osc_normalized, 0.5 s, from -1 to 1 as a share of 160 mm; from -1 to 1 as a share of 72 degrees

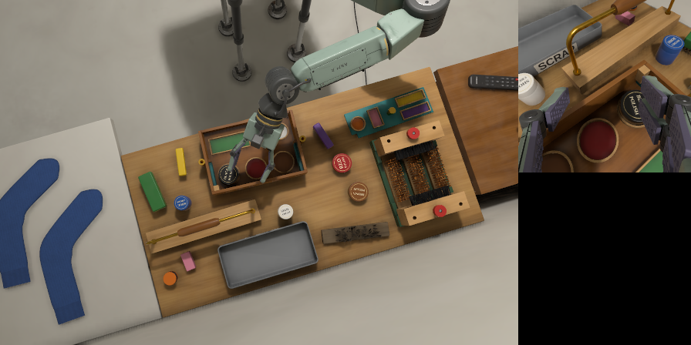R 700 -297 911, 57 -54 -62, -70 -72 -1, 76. Base. Camera 817 -311 1923, -10 4 -99, 34 94 0

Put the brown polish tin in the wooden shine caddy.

[0.369, 0.756, -0.009, -0.003, 0.001, 0.249, -0.27, 0.000, 0.000, 0.000]
